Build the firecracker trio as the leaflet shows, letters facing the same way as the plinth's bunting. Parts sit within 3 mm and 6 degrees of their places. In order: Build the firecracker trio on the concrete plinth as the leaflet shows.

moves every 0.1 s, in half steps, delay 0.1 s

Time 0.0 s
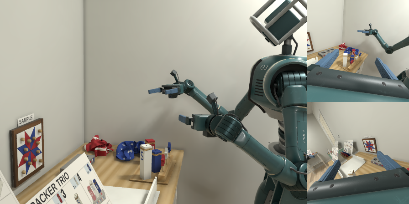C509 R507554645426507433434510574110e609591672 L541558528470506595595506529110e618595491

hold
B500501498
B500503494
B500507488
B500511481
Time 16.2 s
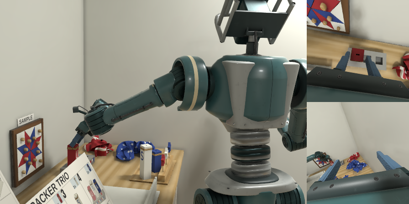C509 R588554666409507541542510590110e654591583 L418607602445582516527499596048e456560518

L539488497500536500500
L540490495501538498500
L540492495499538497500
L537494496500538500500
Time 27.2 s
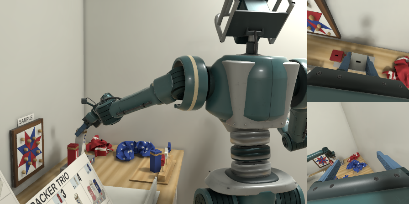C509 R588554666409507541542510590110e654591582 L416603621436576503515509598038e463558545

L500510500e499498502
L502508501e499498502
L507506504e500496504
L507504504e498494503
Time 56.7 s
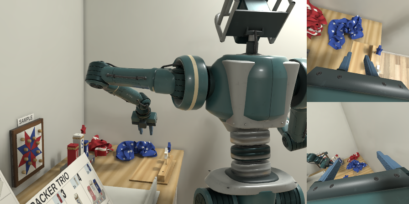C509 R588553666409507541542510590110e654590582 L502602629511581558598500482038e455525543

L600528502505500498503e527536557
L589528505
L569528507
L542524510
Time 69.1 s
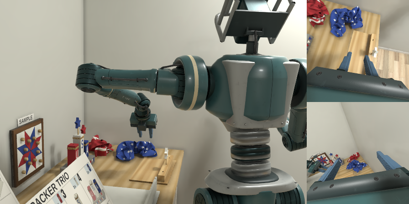C509 R588554666409507541542510590110e653591582 L502601608511581557598500482038e450527525

L588538499
L574536503500500500500
L549532507e521518560
L526524508e515510538
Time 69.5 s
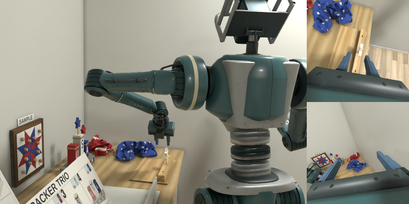C509 R588554666409507541542510590110e653590582 L518609608511582557598500482041e454532541

L510512506e506504517
Le501504503
hold
hold
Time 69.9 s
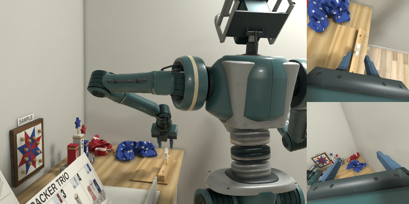C509 R588554666409507541542510590110e653591583 L519610609511582557598500482041e455533543

hold
L501512507498502499500
L500526516497502498500
L503536523498502496500
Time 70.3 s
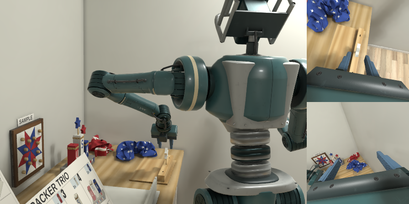C509 R588554666409507541542510590110e654591583 L519613610512582556598499481041e455534545

L506542526
L505544528
L506540526
L504532521
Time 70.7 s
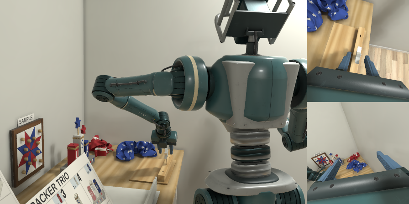C509 R588554666409507541542510590110e654591583 L521622616513582555598497480041e459539550

L503522515
L502510508
hold
hold
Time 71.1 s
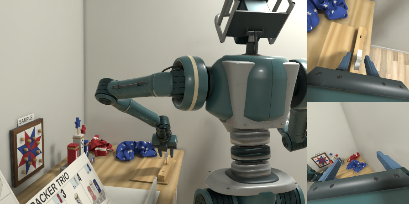C509 R588554666409507541542510590110e654591583 L521625618513582555598497481041e460541552

L500500500500500500466
hold
hold
hold
hold
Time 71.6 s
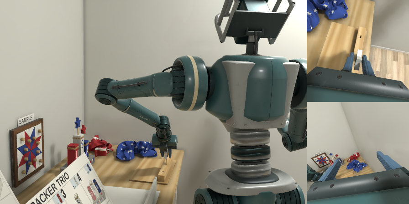C509 R588554666409507541542510590110e654591583 L521625618513582555598497481015e460541552

hold
hold
hold
L500482500e497482501
L498462499e491470495
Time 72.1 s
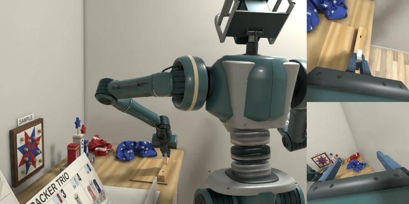C509 R588554666409507541542510590110e654591582 L521625618513582555598497481012e460540552

L488442498e484456484
L472432496500500500500
L445434492503500499500
L420446487504498500500
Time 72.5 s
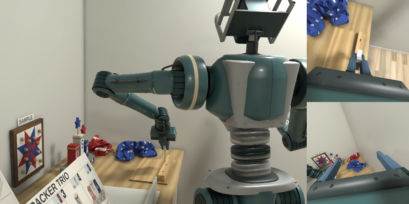C509 R588554666409507541542510590110e653590582 L517612618513582556598497480012e455531545

L403458484504498500500
L400468482504500500500
L394472484505500498500
L397474483505498498500
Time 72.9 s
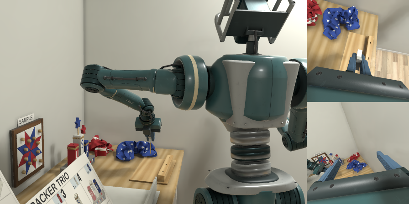C509 R588554666409507541542510590110e653590582 L497603614513580559598498481012e449526524

L397474483504498500500e495506416
L397474483504500500500
L397472483506500501500
L397472483506498501500
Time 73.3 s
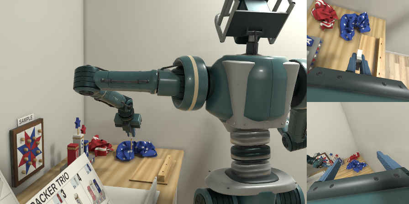C509 R588554666409507541542510590110e654591583 L474597611513577562598498482012e449528507

L397474483504498500500
L399474484504500500500
L397474483504500500500
L398474481504500500500
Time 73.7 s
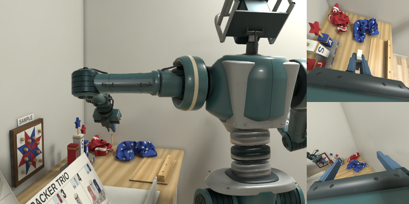C509 R588554666409507541542510590110e654591583 L452591607513575565599498483012e450529499

L398474481506500501500
L401478483506498501500
L411490486504498500500
L425500490
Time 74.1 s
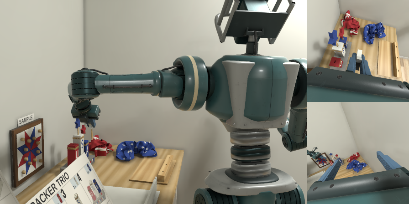C509 R588554666409507541542510590110e654591583 L431586603512572569599499484012e450529498

L451514493502500501500
L475522495
L490516497
hold
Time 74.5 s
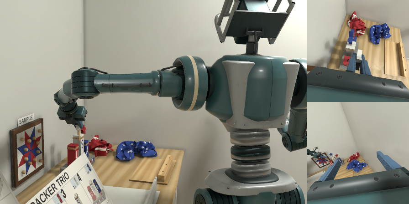C509 R588554666409507541542510590110e654591583 L422589602512571569599499484012e450528501

hold
hold
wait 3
L497500501
L493502501
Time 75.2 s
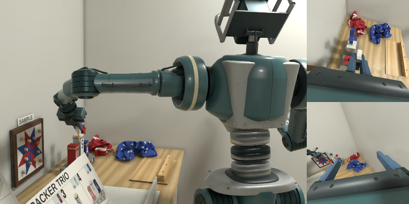C509 R588554666409507541542510590110e654591583 L421589602512571569599499484012e450528501

L490504501
L490504501
L489502503
L489502503
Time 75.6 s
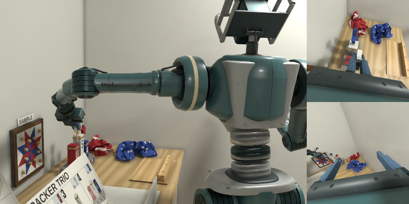C509 R588554666409507541542510590110e654591583 L419590602512571569599499484012e450528503

L488504500
L488504500
L488502500
L490502501
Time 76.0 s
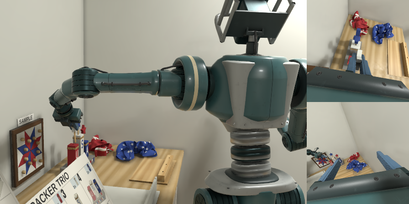C509 R588554666409507541542510590110e654591583 L416591602512571569599499484012e449528505

L490504501
L490504501
L493506501
L496510500
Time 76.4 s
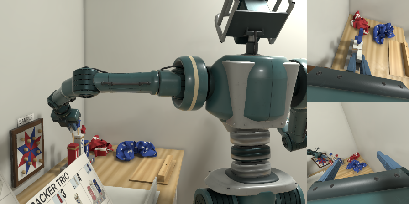C509 R588554666409507541542510590110e654591583 L415592603512571569599499484012e449528506

L498510499
L499508497
L501506498
L501506503495500502500
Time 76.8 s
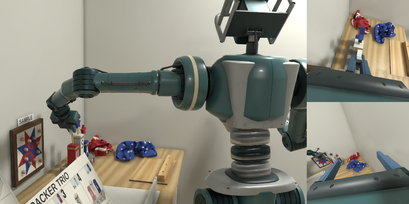C509 R588554666409507541542510590110e654591583 L414593602512571569599499484012e449528507

L502506505489500503500
L501506510487498502500
L501506507487498502500e497492521
L501506507487500502500
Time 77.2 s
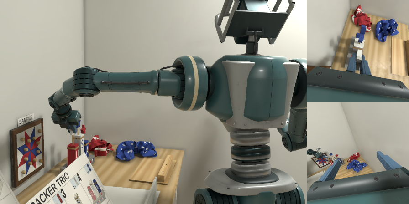C509 R588554666409507541542510590110e654590582 L415595604510577563599500485012e449528510

L502506508487500502500
L501508507487500502500
L500508504
L500512500
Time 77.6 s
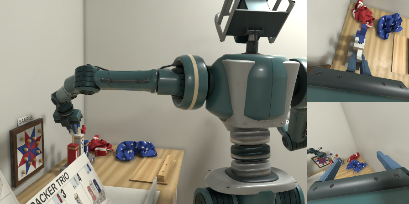C509 R588554666409507541542510590110e653590582 L415596605509582557599500484012e449527515

L500512500
L500512500
L502512501
L500512500
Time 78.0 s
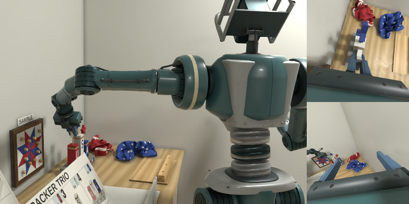C509 R588554666409507541542510590110e653590582 L415599605509582557599500484012e449527515

L500510500
L500512500
L499500502
hold
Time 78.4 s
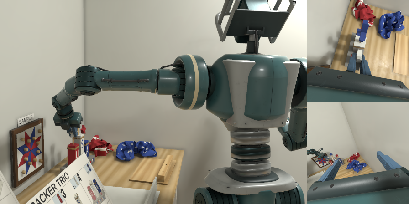C509 R588554666409507541542510590110e653590582 L415599605509582557599500484012e449527516

hold
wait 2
L500500500
L500500500500500500520
hold
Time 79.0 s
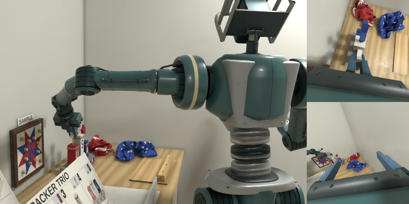C509 R588554666409507541542510590110e653590582 L415599605509582557599500484012e449527516

hold
hold
hold
hold
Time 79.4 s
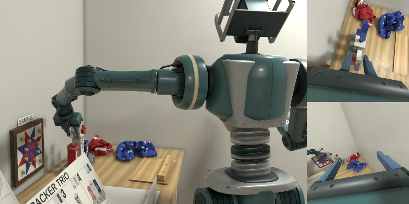C509 R588554666409507541542510590110e653590582 L415599605509582557599500484032e449527516

L499492497
L499474490
L498452483
L502434476500500500503
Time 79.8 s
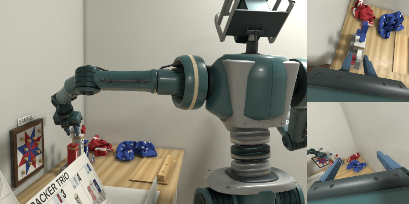C509 R588554666409507541542510590110e653590582 L415596604509582557599500484032e449526512

L508424465500500500514
L517416454
L522422448498500499514
L523432451
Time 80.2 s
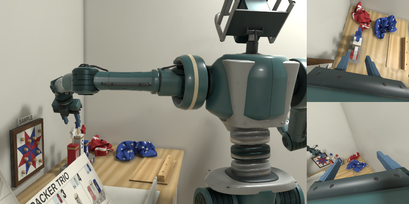C509 R588554666409507541542510590110e653590582 L417579596509582557599500485050e450527498

L520448461501500498506
L515464474
L509480484
L504490493
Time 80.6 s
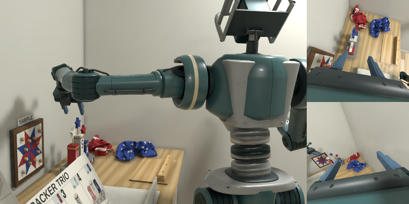C509 R588554666409507541542510590110e653590582 L421569588509581558599500485060e452529491

hold
hold
hold
hold
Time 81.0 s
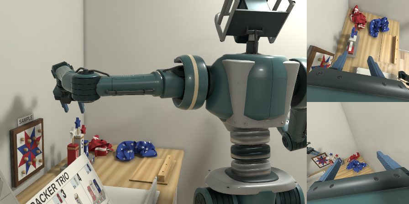C509 R588554666409507541542510590110e653590582 L421568588509581557599500485060e452529491

hold
hold
hold
hold
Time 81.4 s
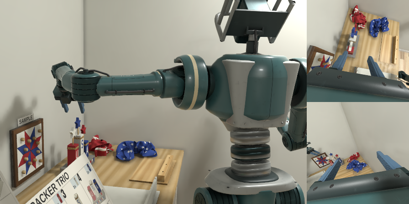C509 R588554666409507541542510590110e653590582 L421568588509581557599500485060e452529491

hold
hold
hold
hold
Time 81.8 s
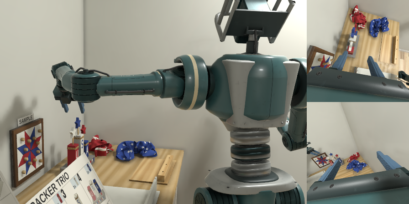C509 R588554666409507541542510590110e653590582 L421568588509581557599500485060e452529491

done
